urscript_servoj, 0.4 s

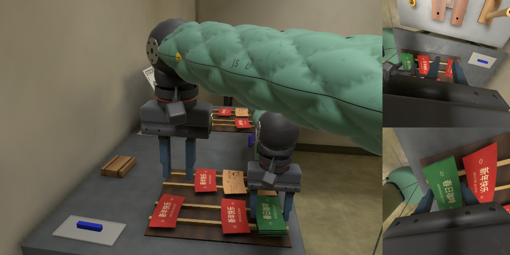R joints 89 4 -97 105 -93 83 7, 561 257 792, 0 0 -100, 100 7 0, 63. L joints 109 64 -102 107 99 -92 -47, 735 414 966, 0 0 -100, 100 2 0, 30. Torso joints 526. Base. Camera 609 868 1221, 21 -91 -35, -98 -22 0
servoj([1.5605, 0.0665, -1.6921, 1.8304, -1.6192, 1.4528, 0.1248]) # right
rq_move(109) # right
servoj([1.9025, 1.1182, -1.7837, 1.8595, 1.7222, -1.6096, -0.8199]) # left
rq_move(186) # left
set_torso([0.526])
set_base([0.000, 0.000, 0.0000])

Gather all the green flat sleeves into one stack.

servoj([1.5597, 0.0659, -1.6928, 1.8290, -1.6186, 1.4532, 0.1239]) # right
rq_move(75) # right
set_base([0.000, 0.000, 0.0005])
